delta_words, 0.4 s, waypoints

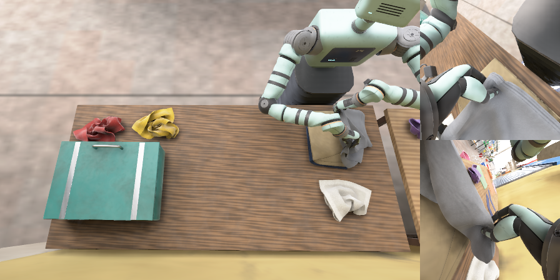R 632 1002 325, 26 89 -36, 96 -28 -1, 0, tips 18 37 103, 17 55 104, 3 43 108. L 632 1004 502, 35 94 0, 94 -35 0, 0, tips 16 -36 102, 13 -52 104, 2 -46 106. Base. Camera 1135, -1 94 33, 100 1 0

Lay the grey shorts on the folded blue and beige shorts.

R left 45 down 36 away 10 tipaway 3 ccw 1 tipright 8t500528483i500487495m502483490 L left 46 down 36 away 10 tipright 10 close 1t501475486i504520491m502514492 B500500500
